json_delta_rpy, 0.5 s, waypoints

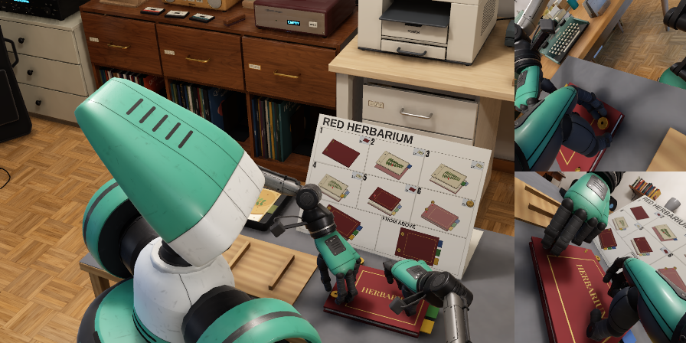R 534 38 27, 7 34 -94, 18 92 34, 31, tips 15 15 107, 16 78 108, 6 44 75, -10 40 66, -22 39 60. L 428 119 33, 0 1 -100, -4 100 1, 30, tips 15 -25 124, 24 -69 125, 6 -71 125, -10 -41 60, -22 -40 55. Base. Camera -260 -785 1131, 41 72 -56, 84 -53 -7

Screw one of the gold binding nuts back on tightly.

{"right": {"position": {"x": -0.1, "y": -1.8, "z": -5.8}, "rotation": {"roll": 0.3, "pitch": 0.3, "yaw": 0.0}, "grip": 0.36, "thumb": {"thumb_x": 1.1, "thumb_y": -6.1, "thumb_z": -1.0}, "index": {"index_x": 0.0, "index_y": 0.0, "index_z": 0.1}, "middle": {"middle_x": 0.0, "middle_y": 0.0, "middle_z": 0.1}, "ring": {"ring_x": 0.0, "ring_y": 0.0, "ring_z": 0.1}, "little": {"little_x": 0.1, "little_y": 0.0, "little_z": 0.2}}, "left": {"position": {"x": -1.4, "y": -2.5, "z": -0.6}, "rotation": {"roll": -0.5, "pitch": 0.0, "yaw": 44.0}, "thumb": {"thumb_x": 0.2, "thumb_y": 0.3, "thumb_z": 0.0}, "index": {"index_x": 0.8, "index_y": 0.4, "index_z": 0.2}, "middle": {"middle_x": 0.0, "middle_y": 1.0, "middle_z": 0.0}, "ring": {"ring_x": 0.0, "ring_y": 1.0, "ring_z": 5.0}, "little": {"little_x": 0.1, "little_y": 1.1, "little_z": 5.1}}, "base": {"forward": 0.0, "left": -0.1, "turn_left": 0.0}}
